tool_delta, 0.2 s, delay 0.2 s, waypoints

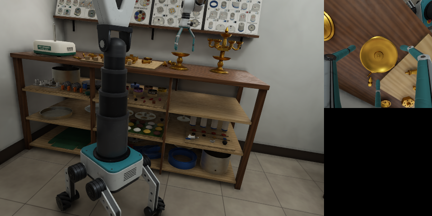R 151 69 1558, -1 100 1, -100 -1 2, 155, tips 0 -84 199, 72 42 200, -73 42 199. Base. Camera 1016, 3 33 94, 100 -10 0

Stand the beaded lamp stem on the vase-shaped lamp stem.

R499500492501500500501t500499500i500500500m500500500 B499500500
